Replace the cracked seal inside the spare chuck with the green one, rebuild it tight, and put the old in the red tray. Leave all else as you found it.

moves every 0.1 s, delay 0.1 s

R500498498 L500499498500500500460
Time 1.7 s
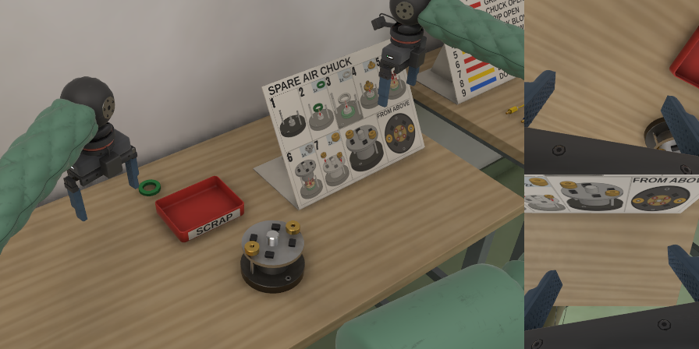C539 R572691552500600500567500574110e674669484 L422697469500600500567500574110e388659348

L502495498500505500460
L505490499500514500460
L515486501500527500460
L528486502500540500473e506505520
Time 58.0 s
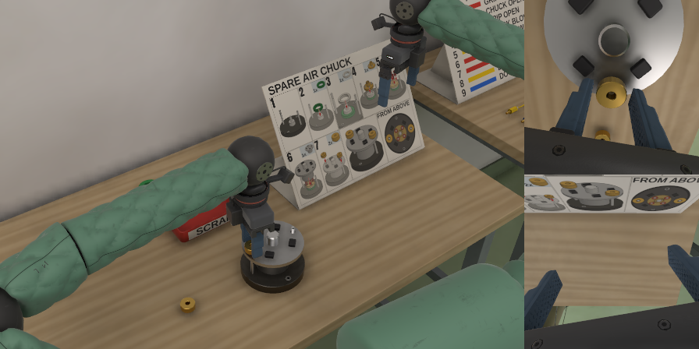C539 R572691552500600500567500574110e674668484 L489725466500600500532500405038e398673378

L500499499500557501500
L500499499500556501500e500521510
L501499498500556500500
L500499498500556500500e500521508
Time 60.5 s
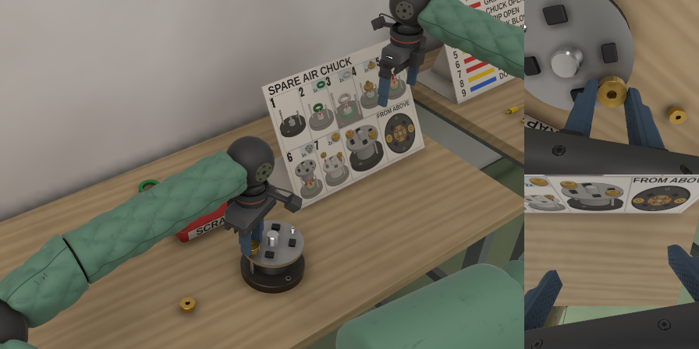C539 R572691552500600500567500574110e673669484 L489725466500600501454501411029e396684381

L501499498500444500500e505482499
L501499498500444500500
L501499498500443499500e506481498
L501499498500445499500
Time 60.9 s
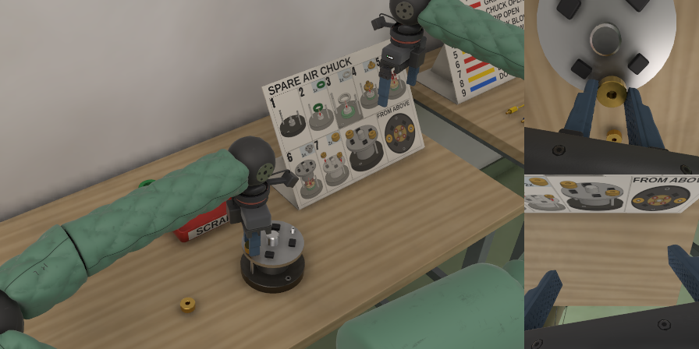C539 R572691552500600500567500574110e674669484 L489725466499600500537501407029e397675379

L501499498500445500500e508480499
L501499499500443500500
L501499499500443500500e510479499
L501499499500444500500
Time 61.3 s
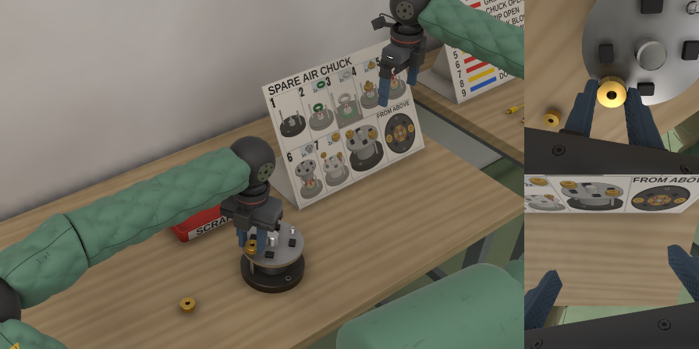C539 R572691552500600500567500574110e674669484 L489725466499600500594501467029e400665376

L500499499500445499500e511477498
L500499499500443499500
L500499499500444500500e513476498
L500499499500444500500
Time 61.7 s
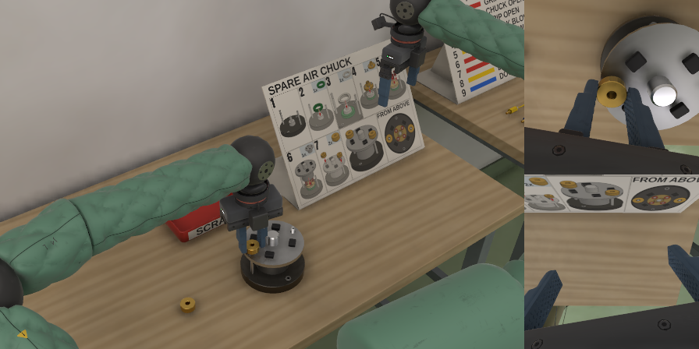C539 R572691552500600500567500574110e674668484 L489725466500600499582500557029e405651373

L500499499500441501500e518473498
L500499498500442501500e521470497
L500499498500442501500
L500499498500445501500e523472499
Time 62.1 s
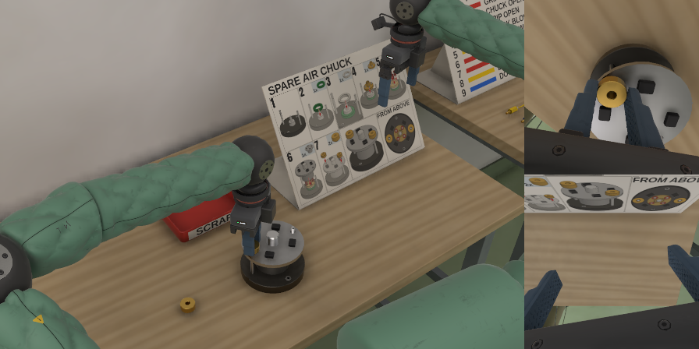C539 R572691552500600500567500574110e673668484 L489725466501600500519500598029e411641370

L500499498500456501510
L500499498500492500509
L500499498500528500500e490519509
L499498499500548500500
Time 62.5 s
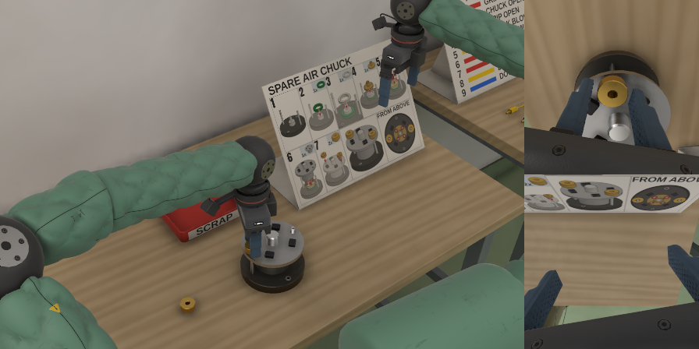C539 R572691552500600500567500574110e673668484 L489725466500600500492500600038e415635369

L499498499500556500500e481534513
L500499498500559500500
L501499498500558501500e485534514
L501499498500558500500e488531513
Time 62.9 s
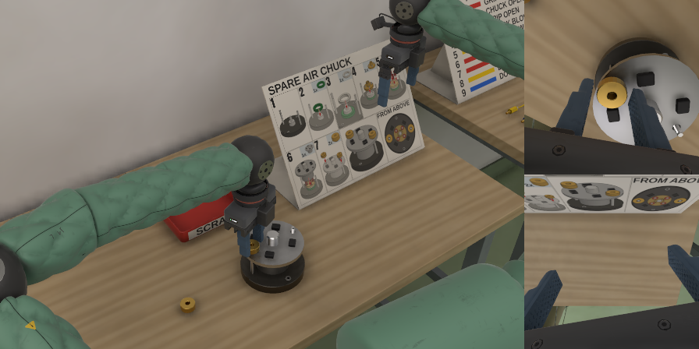C539 R572691552500600500567500574110e673668484 L489725466500600500563500578038e408645371

L501498499500558500500
L500499499500558500500e490531512
L499499498500555500500
L500499498500556500500e492529511
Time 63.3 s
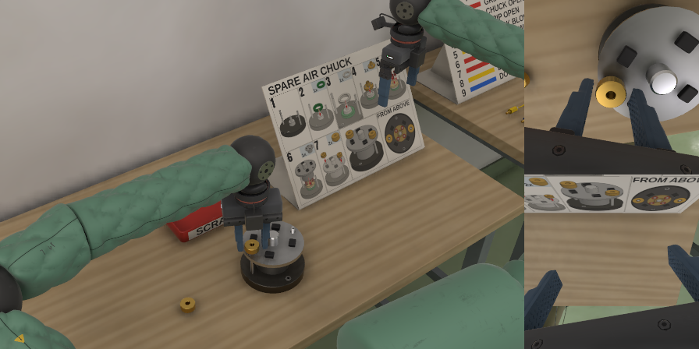C539 R572691552500600500567500574110e674668484 L489725466500600500600500503038e402658374

L500499499500557500500
L501499499500557500500e496526511
L500499499500556500500
L500499498500556500500e497525510
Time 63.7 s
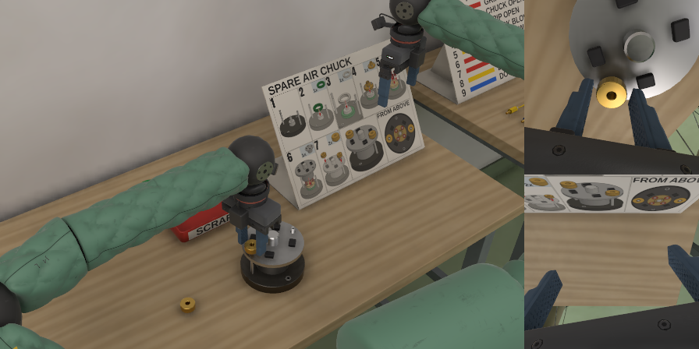C539 R572691552500600500567500574110e674668484 L489725466500600500568500426038e399669377

L500499498501556500500
L500499498501556500500e499523510
L500499499500555500500
L501498499500556500500e500520509
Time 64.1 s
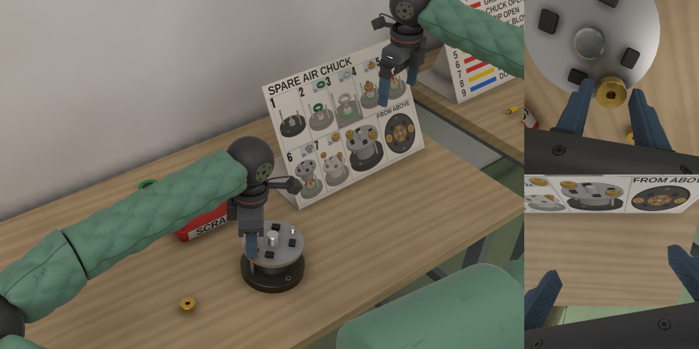C539 R572691552500600500567500574110e674668484 L489725466500600500490500401038e397679379

L501499499500556500500
L500498498501555501500
L500499498500556500500e501519508
L500499499500556500500
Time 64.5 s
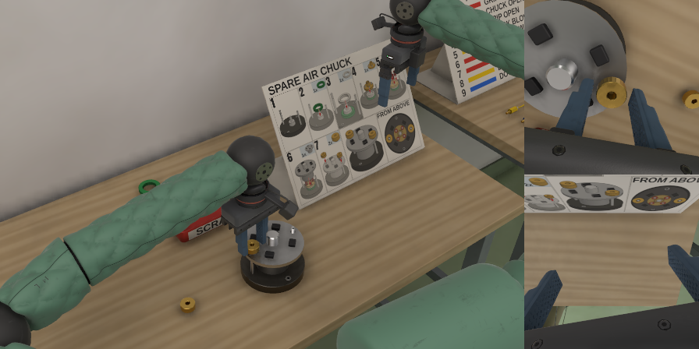C539 R572691552500600500567500574110e674668484 L489725466500600500419500441038e396687382

L500499499500556500500
L501499498500556500500e502518508
L500499498500555500500
L500499499501548500481
